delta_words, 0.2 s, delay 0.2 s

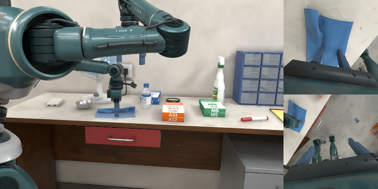R -42 75 905, 0 100 0, 72 0 -69, 110. L -119 349 1157, 0 100 3, 5 3 -100, 42. Base. Camera 469, 0 22 98, 100 -1 0

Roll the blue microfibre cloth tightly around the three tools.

R right 0 L up 13 near 5 tipaway 0 open 1 B500500500
